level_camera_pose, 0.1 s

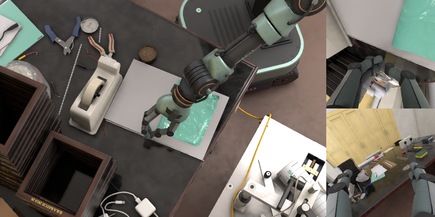R -246 1170 1164, -77 7 -64, -56 41 72, 126, tips 0 -75 146, 12 74 147, -12 74 147. L -37 1402 428, -54 76 -36, 84 42 -35, 0, tips 0 5 144, 12 -4 145, -12 -5 145. Camera 1453, 0 94 33, 100 0 0
R439793541423507436444541572126t500500500i500500500m500500500 L491851357446576464584542465000t500500500i500500500m500500500

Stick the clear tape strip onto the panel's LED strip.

L488854358446576463584542465000t500479488i500518491m500517492
